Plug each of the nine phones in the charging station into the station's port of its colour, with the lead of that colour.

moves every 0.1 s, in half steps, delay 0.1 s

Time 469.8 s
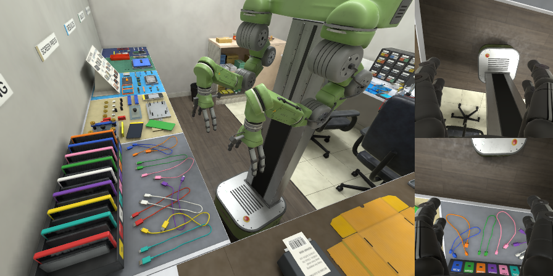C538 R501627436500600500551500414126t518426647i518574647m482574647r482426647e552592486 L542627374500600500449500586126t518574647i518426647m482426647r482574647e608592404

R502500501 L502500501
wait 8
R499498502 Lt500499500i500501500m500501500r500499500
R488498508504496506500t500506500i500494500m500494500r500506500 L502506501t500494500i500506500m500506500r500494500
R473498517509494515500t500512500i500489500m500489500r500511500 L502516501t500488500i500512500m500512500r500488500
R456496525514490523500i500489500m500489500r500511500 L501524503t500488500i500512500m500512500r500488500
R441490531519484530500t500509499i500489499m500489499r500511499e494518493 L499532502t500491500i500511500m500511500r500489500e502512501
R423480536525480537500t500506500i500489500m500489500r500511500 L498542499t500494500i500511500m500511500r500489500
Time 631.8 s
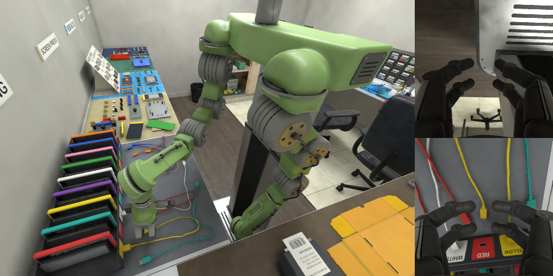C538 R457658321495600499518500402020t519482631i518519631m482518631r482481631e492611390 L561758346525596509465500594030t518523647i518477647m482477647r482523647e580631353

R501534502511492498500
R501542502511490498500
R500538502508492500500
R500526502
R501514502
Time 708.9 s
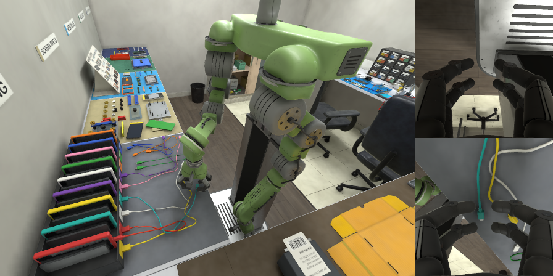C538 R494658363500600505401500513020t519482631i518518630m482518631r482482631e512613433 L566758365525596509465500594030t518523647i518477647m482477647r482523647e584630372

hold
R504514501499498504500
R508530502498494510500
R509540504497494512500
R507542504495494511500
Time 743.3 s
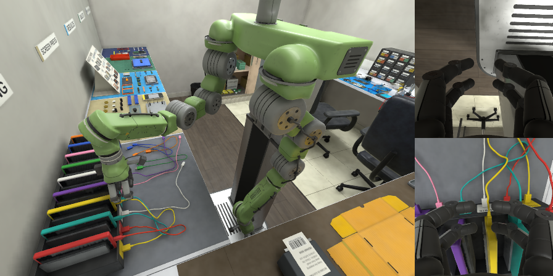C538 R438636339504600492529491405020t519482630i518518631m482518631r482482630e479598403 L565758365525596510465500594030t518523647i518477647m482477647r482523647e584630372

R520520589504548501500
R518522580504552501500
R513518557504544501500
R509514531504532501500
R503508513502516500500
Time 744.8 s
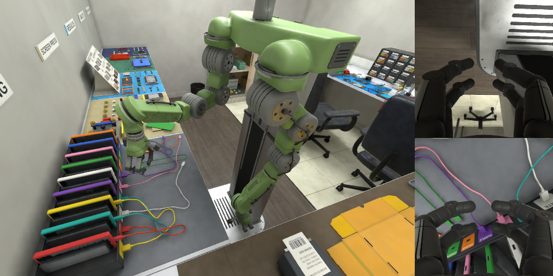C538 R441642375499600494482494402020t519482630i518518631m482518631r482482630e489604436 L564759379525596510465500594030t518523647i518477647m482477647r482523647e582630387

B490463501
B494478501
hold
hold
hold
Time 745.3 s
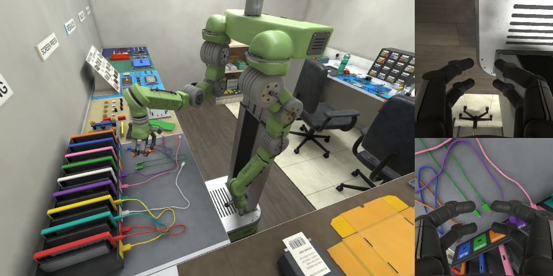C538 R439641394499600493482493402020t519482630i518518631m482518631r482482630e487604453 L562758398525596509465501594030t518523647i518477647m482477647r482523647e580630404

hold
hold
hold
hold
hold
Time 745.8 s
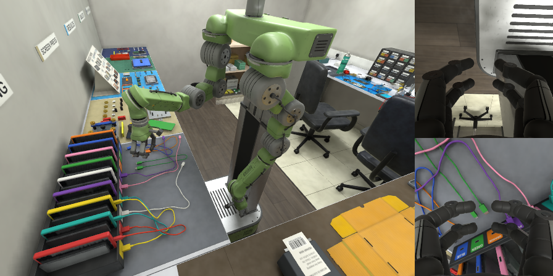C538 R439642392499600494482493402020t519482630i518518631m482518631r482482630e487604452 L562758397525596509465500594030t518523647i518477647m482477647r482523647e581630404

hold
hold
R504504517500510500500
R508510537502522500500
R511518564502538500500
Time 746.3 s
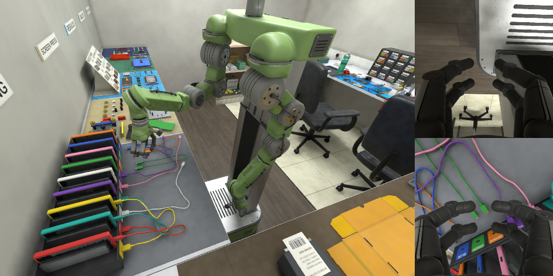C538 R440642393499600494479494402020t519482630i518518631m482518631r482482630e487604453 L562758397525596510465500594030t518523647i518477647m482477647r482523647e581630404

R514526586504552501500e537526558
R518532597504560501500e541536561 Le502502500
R516534603506564499500e543536562 Le498500500
R516534605507564498500
R513534606507564498500
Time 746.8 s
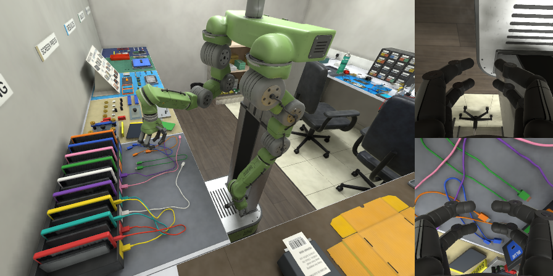C538 R443649416496600498437496423020t519482630i518518631m482518631r482482630e497611468 L562758397525596509465500594030t518523647i518477647m482477647r482523647e581630404

R512532604505564497500
R512530595505558497500
R509524574504544499500
R505516548504528499500
R503508523502514499500
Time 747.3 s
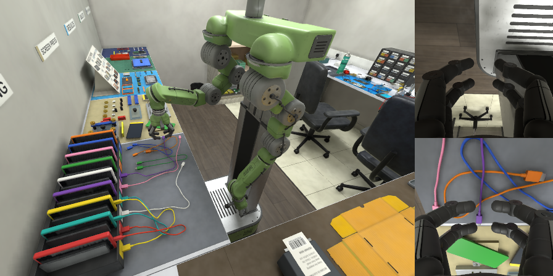C538 R446657441498600503406499466020t519482630i518518631m482518631r482482630e509613481 L562758397525596509465500594030t518523647i518477647m482477647r482523647e581630404

hold
hold
hold
hold
R500500500
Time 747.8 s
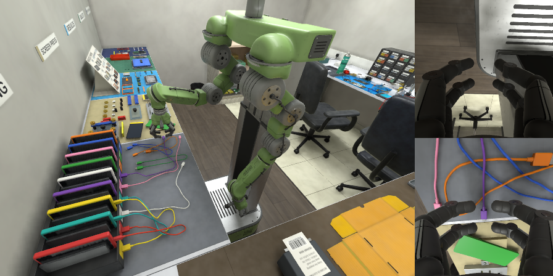C538 R447658444499600504404500472020t519482630i518518631m482518631r482482630e510613482 L562758397525596509465500594030t518523647i518477647m482477647r482523647e581630404

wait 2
R500516500498500500500e502518500 Le498500500
R500532502494502499500e503532503 Le496500499
R497542503494502499500
R497542505494500499500
R500534502
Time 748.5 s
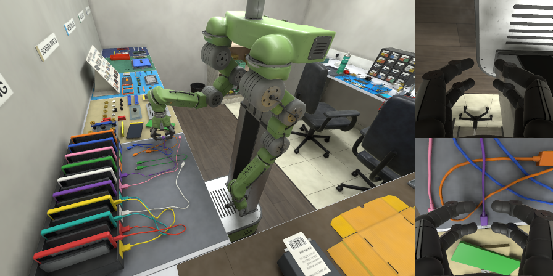C538 R447664445500600501404500473020t519482630i518518631m482518631r482482630e511618482 L562758397525596509465500594030t518523647i518477647m482477647r482523647e580630404

R502522500
hold
R500502500
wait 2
Rt500504500i500495500m500495500r500505500
hold
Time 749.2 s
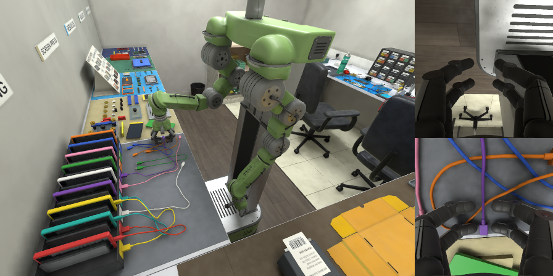C538 R447669445500600500404500472020t519482630i518518630m482518630r482482630e512620483 L562758397525596509465500594030t518523647i518477647m482477647r482523647e580630404

Rt500504500i500495500
Rt500503500i500495500m500495500r500505500
Rt500503500i500495500m500495500r500505500
Rt500503500i500495500m500500501r500500501
Rt500503500i500495500m500501500r500499500
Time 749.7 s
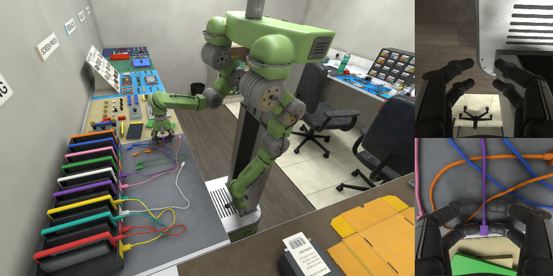C538 R446669445500600500404500472008t519487630i518511631m482513631r482487631e512620483 L562758397525596509465500594030t518523647i518477647m482477647r482523647e580630404

Rt500504500i500495500
Ri500495500
Rt500504500i500495500
Rt500504500i500494500
Rt500505499
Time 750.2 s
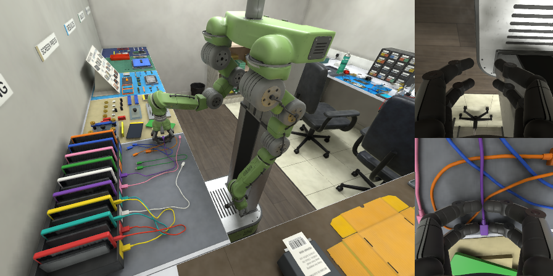C538 R446669445500600499404500472001t519491631i518507631m482514631r482486631e512620483 L562758397525596509465500594030t518523647i518477647m482477647r482523647e580630404

Rt500503497i500494496m500495498r500505498
Rt500510492i500483488m500484491r500516491
Rt500516487i500475479m500476483r500525483
Rt499518486i500473477m500475481r500526481
Rm500476482r500525482
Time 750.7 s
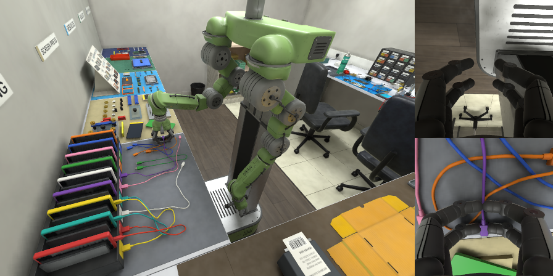C538 R446669445500600499404500472000t519492630i518506631m482511629r482488629e512620483 L562758397525596509465500594030t518523647i518477647m482477647r482523647e580630404

Rm500476484
Rt500517487i500474478r500524483
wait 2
R500492500
R500480500
R500464500
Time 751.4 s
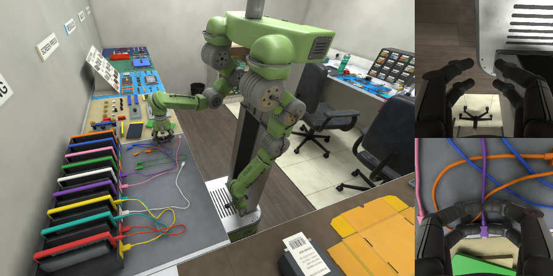C538 R447669445500600500404500472000t518493630i518505630m482511628r482489629e512620483 L562758397525596509465500594030t518523647i518477647m482477647r482523647e580630404

R500454500
R500460500
R500472500
R500486500
hold
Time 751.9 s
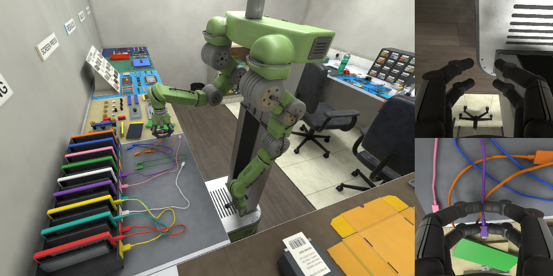C538 R447659445500600499404500472000t518493630i518505630m482511628r482489629e511615483 L562758397525596509465500594030t518523647i518477647m482477647r482523647e580630404

hold
R500510500
R500522500
R500526500
R500522500
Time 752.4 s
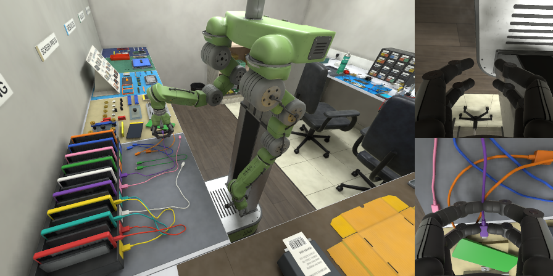C538 R447661445500600500404500472000t518493630i518505630m482511628r482489629e511616483 L562758397525596509465500594030t518523647i518477647m482477647r482523647e580630404

R500514502
hold
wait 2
Rt500515488i500476481m500478486r500523485
Rt500508494i500486490m500486493r500515493
Rt500500499i500500498m500496500r500505500
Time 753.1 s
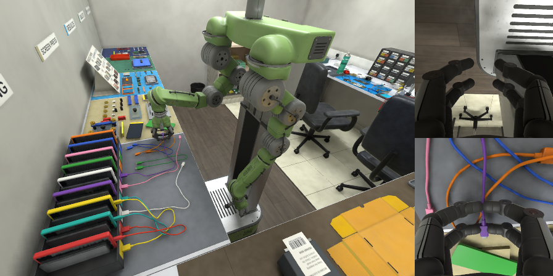C538 R446664445500600500404500472000t518493630i518505630m482511629r482489629e511617483 L562758397525596509465500594030t518523647i518477647m482477647r482523647e580630404

Rt500496500i500506500m500500502r500501501
Ri500506500r500501500
Rt500497500i500506500
Ri500503500m500497499r500502499
Ri500501500r500503498
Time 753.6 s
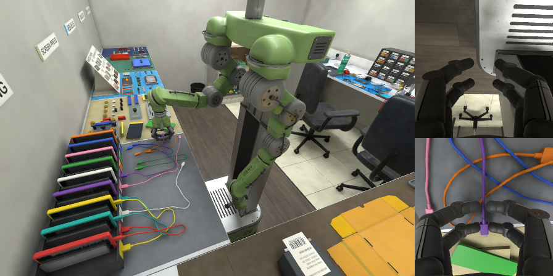C538 R447664445500600500404500472006t518489630i518511630m482513632r482487632e511617483 L562758397525596509465500594030t518523647i518477647m482477647r482523647e580630404

Rt500505500i500495500m500498499r500502499
Ri500495500
Ri500495500m500499499r500501499
Rt500503500i500495500
Rt500504500i500495500
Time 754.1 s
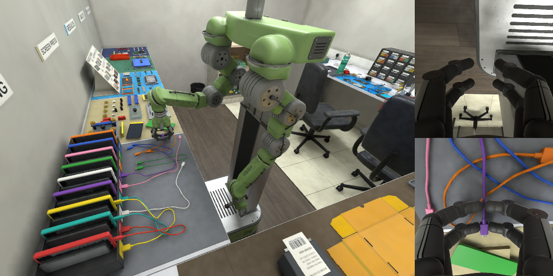C538 R447664445500600500404500472000t518493630i518508631m482513632r482487631e511617483 L562758397525596509465500594030t518523647i518477647m482477647r482523647e580630404

Ri500494499
Rt500500499i500496499
Rt500507495i500488492m500488494r500512494
Rt500514489i500478483m500478486r500521486
Rt500519484i500472475m500472479r500528479
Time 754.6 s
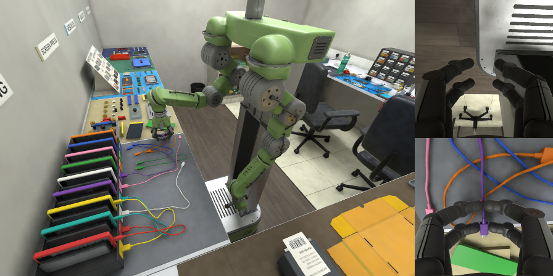C538 R447664445500600500404500472000t518492632i518507632m482513631r482487631e511617483 L562758397525596509465500594030t518523647i518477647m482477647r482523647e580630404

Ri500473476
Rr500526481
Rm500474481
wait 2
R500486498500500502500
R500470492499496504500
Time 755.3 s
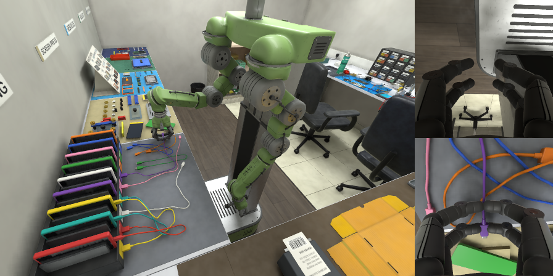C538 R447664445500600500404500472000t518493631i518507631m482511630r482489630e511617483 L562758397525596509465500594030t518523647i518477647m482477647r482523647e580630404

R500450473495486513500
R497432454490474524500
R495422435486464534500
R495422427480458538500
R494422422476456539500
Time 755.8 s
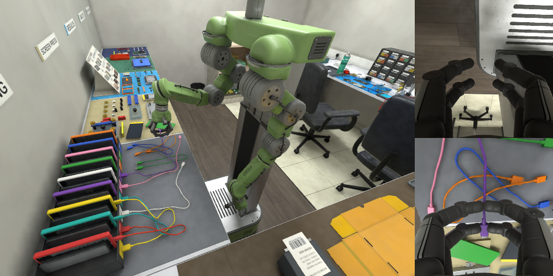C538 R445650435484598491412482456000t518493631i518507631m482511630r482489630e513616483 L562758397525596509465500594030t518523647i518477647m482477647r482523647e580630404

R495428420473456537500
R500442414469454534500
R506458409465454533500
R512474402462456530500
R514484399459456525500
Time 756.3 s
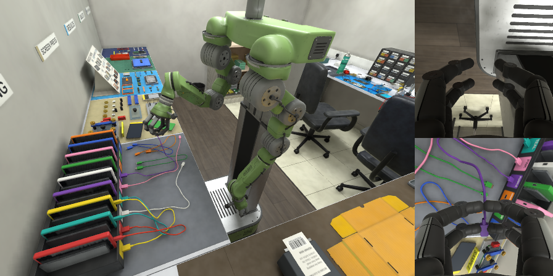C538 R445632411463582456449442437000t518494631i518507631m482511630r482489630e513624484 L562758397525596509465500594030t518523647i518477647m482477647r482523647e580630404

R513488396458456521500
R511494398456456518500
R502510400455454514500
R491526401454454510500
R482538405453454505500
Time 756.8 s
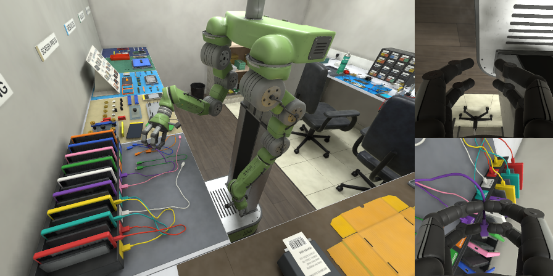C538 R448629382477551417487414451000t518494631i518507631m482511630r482489630e511633482 L562758397525596509465500594030t518523647i518477647m482477647r482523647e580630404

R476546406454456501500
R471550407454456495500
R470548410456458493500
R465538426466466494500
R462524443477478494500
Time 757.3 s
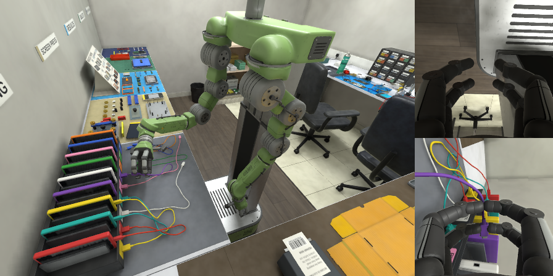C538 R444639356515512402501401488000t518494631i518507631m482511630r482489630e493638467 L562758397525596509465500594030t518523647i518477647m482477647r482523647e580630404

R471512468487488495500
R482504489
R492498500t500518486
hold
hold
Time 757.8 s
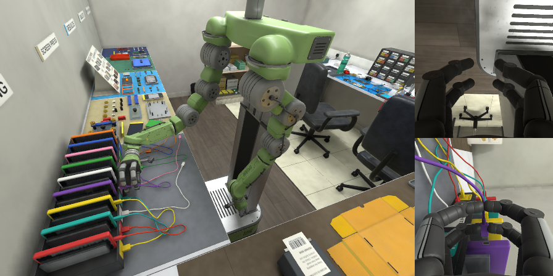C538 R437642347527500404498400499000t518494631i518507631m482511630r482489630e480633456 L562758397525596510465500594030t518523647i518477647m482477647r482523647e580630404

hold
hold
hold
R498498500
R494498499498502500500
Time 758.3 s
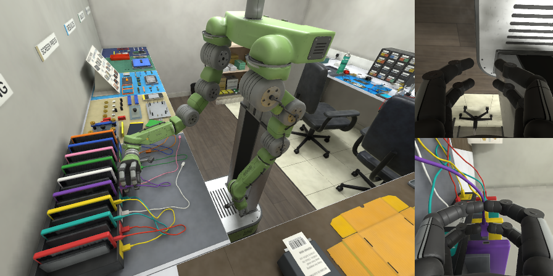C538 R437642347526501404498400499000t518494631i518507631m482511630r482489630e480633456 L562758397525596510465500594030t518523647i518477647m482477647r482523647e580630404

R492498500
R492498500498502500500
R492498498
R492498498
R492498498
